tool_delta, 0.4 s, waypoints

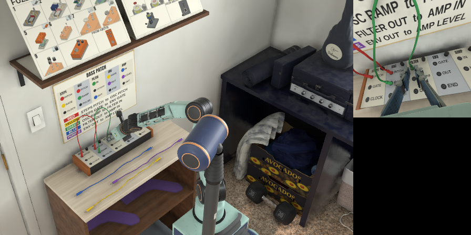R -316 1446 1649, -51 74 44, 67 2 74, 17. Base. Camera 1532, 1 62 78, 100 -1 0

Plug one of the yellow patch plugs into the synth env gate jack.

R499501435497497485500 B500500500
